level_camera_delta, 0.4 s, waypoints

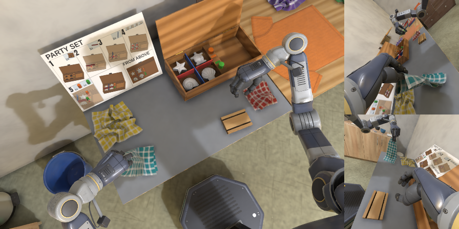R 257 763 343, -14 92 -37, -97 -20 -14, 29, tips 15 24 124, 23 69 125, 7 69 125, -10 40 66, -21 39 59. L -165 751 85, 14 91 39, -74 35 -57, 0, tips 15 -39 126, 26 -49 125, 8 -51 127, -10 -43 56, -22 -42 51. Base. Camera 946, -1 95 32, 100 1 0

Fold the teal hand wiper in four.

R500500500500500500501t500500500i500500500m500500500r500500500l500500500 L548472527498504506501t502477492i495509497m498511495r500500500l500500500 B500500500
